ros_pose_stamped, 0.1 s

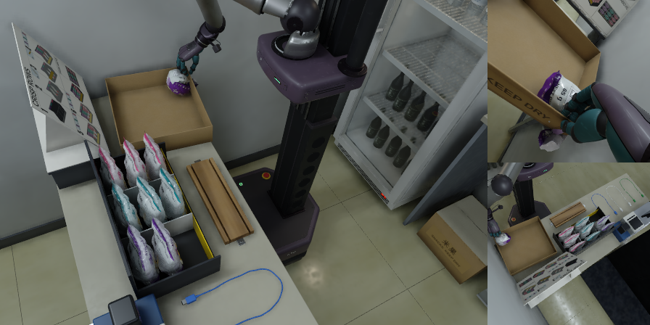R 278 -387 905, -1 -7 -100, 100 -6 0, 3, tips 15 41 124, 22 59 125, 4 59 125, -13 60 121, -28 61 110. Base. Camera 683 838 1896, -32 -55 -77, -90 42 8
pose: {position: {x: 0.2781, y: -0.3867, z: 0.9051}, orientation: {x: 0.727, y: 0.686, z: -0.026, w: 0.022}}
gripper: {position: 0.0031}
thumb: {thumb_x: 0.0145, thumb_y: 0.0409, thumb_z: 0.1239}
index: {index_x: 0.0220, index_y: 0.0586, index_z: 0.1253}
middle: {middle_x: 0.0039, middle_y: 0.0595, middle_z: 0.1248}
ring: {ring_x: -0.0125, ring_y: 0.0599, ring_z: 0.1210}
little: {little_x: -0.0277, little_y: 0.0612, little_z: 0.1096}
base: {forward: 0.0000, left: 0.0000, turn_left: 0.000}

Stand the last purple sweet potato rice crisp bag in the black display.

pose: {position: {x: 0.2778, y: -0.3869, z: 0.9225}, orientation: {x: 0.727, y: 0.686, z: -0.026, w: 0.023}}
gripper: {position: 0.0190}
thumb: {thumb_x: 0.0150, thumb_y: 0.0289, thumb_z: 0.1244}
index: {index_x: 0.0213, index_y: 0.0631, index_z: 0.1252}
middle: {middle_x: 0.0038, middle_y: 0.0635, middle_z: 0.1255}
ring: {ring_x: -0.0126, ring_y: 0.0637, ring_z: 0.1220}
little: {little_x: -0.0278, little_y: 0.0650, little_z: 0.1096}
base: {forward: -0.0001, left: 0.0000, turn_left: 0.000}
